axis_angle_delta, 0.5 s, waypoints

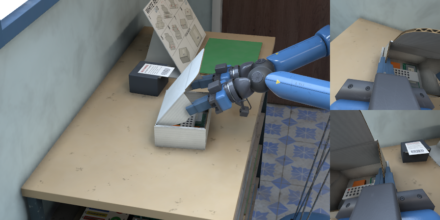R 527 -124 114, 96 -10 -27, -11 -99 -2, 6. L 534 75 136, 87 -5 -48, -4 -100 2, 2. Base. Camera 492 1469 976, 7 -85 -52, -100 -7 -2

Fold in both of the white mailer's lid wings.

right position: 0.0 0.0 -0.2; rotation: -0.26 0.93 -0.25 0.3; gripper: 0.1
left position: 0.0 -0.1 0.0; rotation: -0.06 0.57 -0.82 0.3; gripper: 2.6
base: 0.0 0.0 0.0
